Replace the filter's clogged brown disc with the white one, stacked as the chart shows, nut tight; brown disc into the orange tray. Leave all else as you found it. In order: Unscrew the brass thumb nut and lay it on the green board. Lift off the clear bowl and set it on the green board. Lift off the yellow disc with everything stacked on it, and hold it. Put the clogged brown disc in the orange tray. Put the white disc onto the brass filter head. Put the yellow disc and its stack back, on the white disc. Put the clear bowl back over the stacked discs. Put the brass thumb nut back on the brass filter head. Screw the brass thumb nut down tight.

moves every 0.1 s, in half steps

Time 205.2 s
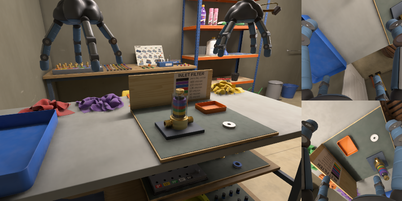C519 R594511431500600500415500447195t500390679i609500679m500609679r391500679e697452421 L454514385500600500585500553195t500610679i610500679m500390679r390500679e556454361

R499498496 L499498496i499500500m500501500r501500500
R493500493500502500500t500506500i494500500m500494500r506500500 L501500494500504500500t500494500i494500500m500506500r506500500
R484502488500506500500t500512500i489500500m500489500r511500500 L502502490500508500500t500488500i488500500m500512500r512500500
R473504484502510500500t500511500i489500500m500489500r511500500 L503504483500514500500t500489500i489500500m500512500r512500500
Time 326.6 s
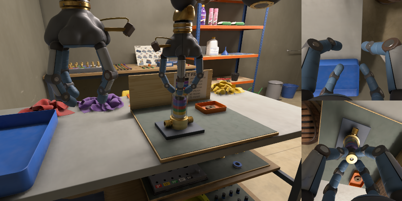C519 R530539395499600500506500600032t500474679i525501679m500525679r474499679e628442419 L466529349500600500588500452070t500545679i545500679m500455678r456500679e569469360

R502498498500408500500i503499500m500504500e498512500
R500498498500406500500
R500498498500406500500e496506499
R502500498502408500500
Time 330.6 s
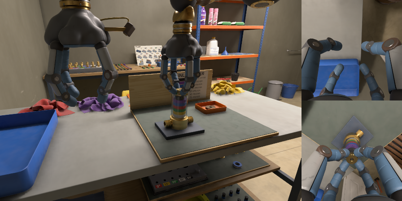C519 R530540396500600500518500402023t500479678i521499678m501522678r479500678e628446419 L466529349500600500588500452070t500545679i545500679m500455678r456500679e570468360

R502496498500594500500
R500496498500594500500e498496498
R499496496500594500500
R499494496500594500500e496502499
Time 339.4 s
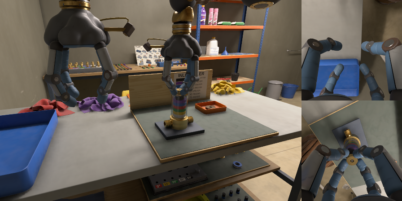C519 R529540395499600500576501565025t500478678i519498676m505523677r479496676e627441418 L466529349500600500588500452070t500545679i545500679m500455678r456500679e570469360

Rm484483490r518501490
R502498498500500500500i491507495r518502490
Ri491500495r518503490
Ri492497496r517504491
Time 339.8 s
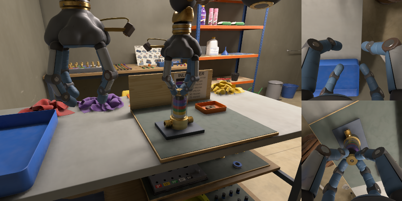C519 R529540395499600499575501566026t500477678i519504675m505522677r478496677e627441418 L466529349500600500588500452070t500545679i545500679m500455678r456500679e570469360

Ri492497496r516505491
R502498498500500500500
Ri492496496r518506490
hold
Ri493495496m485483490r517507490
Rt500510495i494496497m488485492r515504492
R501498496502504500500t500504498i497498499m496494497r506503497
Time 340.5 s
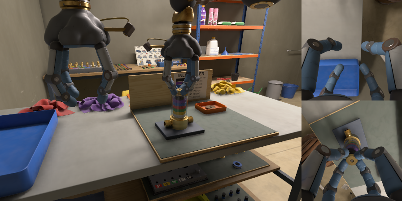C519 R529540396499600499575501567025t500477678i519503675m505522677r478497677e627441418 L466529349500600500588500452070t500545679i545500679m500455678r456500679e570469360

R503498495502504498500t500499500i500501500m500501500r499500500
R503498495502504498500i501500500
Rt500498500i502500500m498502500r498500500
Rt500497500i502500499m498502500r498500500
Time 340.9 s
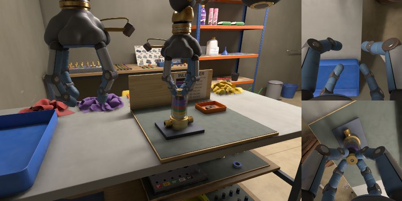C519 R529540395500600500576500565029t500476678i521504676m506524677r477497677e627441418 L466529349500600500588500452070t500545679i545500679m500455678r456500679e569469360

R502498498t500495500i504500500m498504500r495500500
R502490498500496500500t500489500i514498501m497512500r489502501
R502480498500490500500t500484501i520497503m496517501r483503502
R500470498500486500500t500482501i522497503m497520502r480503502
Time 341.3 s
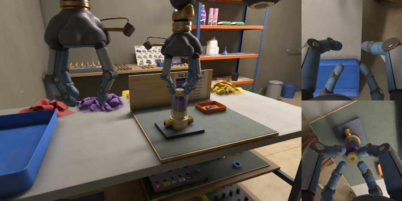C519 R529538395500600500574500567051t500464678i533502677m502535678r466498678e627440418 L466529349500600500588500452070t500545679i545500679m500455678r456500679e569469360

R502464498500480500500t500482501i520498502m498519501r479501501
R520454497500478500500t500487500i514499500m499514500r486501500e517478503
R540446496500478500500e533468507
R568458498500478500500i504500500r497500500e559472513
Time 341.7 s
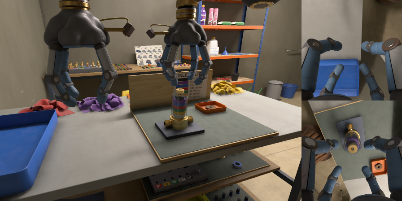C519 R532530395500600500564500577086t500447679i552500679m500553679r447500679e632434419 L466529349500600500588500452070t500545679i545500679m500455678r456500679e569469360

R590482496500478500500e580482518
R598494495500478500500r499500500e581490516
R594498496500478498500e577496512
R580498496500478498500e566498508
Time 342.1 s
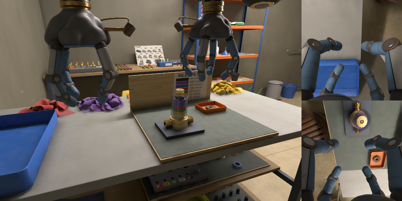C519 R554526394499600501548500588090t500445679i554500679m500555678r446500679e651430422 L466529349500600500588500452070t500545679i545500679m500455678r456500679e569469360

R566496496500478498500e557498505
R550498496500478498500e543502503
R534498497500478498500e527502502
R522498497500482498500e516504502
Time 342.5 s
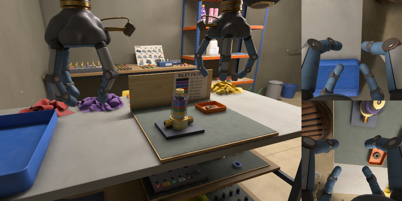C519 R565526394499600501531500595090t500445679i554500679m500555678r445500679e662429423 L466529349500600500588500452070t500545679i545500679m500455678r456500679e569469360

R514498496500486498500e508504501
Re498504500
hold
hold
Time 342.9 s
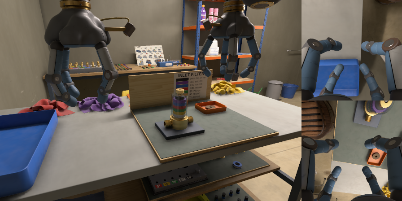C519 R567526394500600500525500597090t500445679i554500679m500555678r445500679e663429423 L466529349499600500588500452070t500545679i545500679m500455678r456500679e569469360

hold
hold
hold
hold
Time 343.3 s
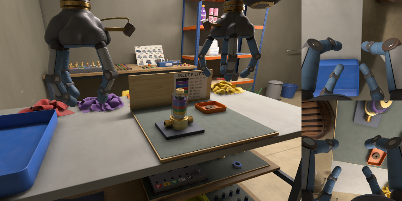C519 R567526394500600500526500597090t500445679i554500679m500555678r445500679e663429423 L466529349499600500588500452070t500545679i545500679m500455678r456500679e569469360

hold
hold
hold
hold
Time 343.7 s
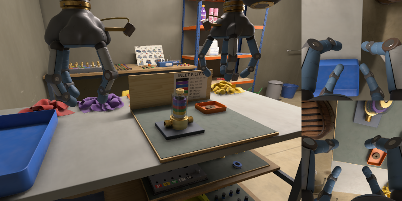C519 R567526394500600500526500597090t500445679i554500679m500555678r445500679e663429423 L466529349499600500588500452070t500545679i545500679m500455678r456500679e569469360

done
